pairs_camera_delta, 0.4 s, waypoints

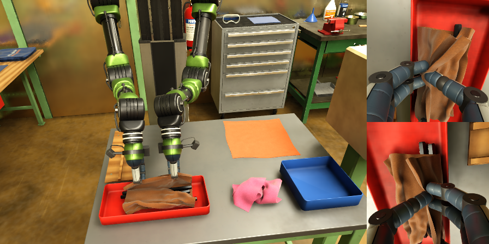R -144 189 883, 4 84 54, -8 -53 84, 0, tips 0 -4 141, 12 7 145, -12 6 145. L -30 176 895, 4 84 54, 8 53 -84, 0, tips 0 4 141, 12 -7 145, -12 -8 145. Base. Camera 1560, -4 -84 -54

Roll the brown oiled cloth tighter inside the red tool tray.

R: position x=-2 y=-11 z=+12 rotation rx=+0.2 ry=+0.0 rz=+0.0 thumb thumb_x=+0 thumb_y=+13 thumb_z=-7 index index_x=+0 index_y=-13 index_z=-6 middle middle_x=+0 middle_y=-13 middle_z=-6 | L: position x=-2 y=-11 z=+12 rotation rx=+0.1 ry=+0.0 rz=+0.0 thumb thumb_x=+0 thumb_y=-13 thumb_z=-7 index index_x=+0 index_y=+13 index_z=-6 middle middle_x=+0 middle_y=+14 middle_z=-6 | base forward=+0 left=+0 turn_left=+0.0
